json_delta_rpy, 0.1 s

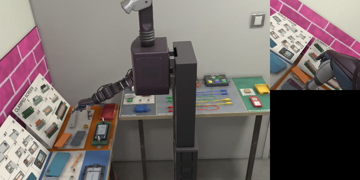R 440 -80 176, 43 17 -89, 90 -3 43, 60, tips 13 -11 103, 13 88 104, 5 37 63, -9 33 56, -18 32 51. Base. Camera 0 1174 1072, 9 -85 -51, -100 -6 -8

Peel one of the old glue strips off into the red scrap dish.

{"arm": {"position": {"x": -11.2, "y": -1.0, "z": -8.7}, "rotation": {"roll": -1.5, "pitch": -0.3, "yaw": -0.4}}}
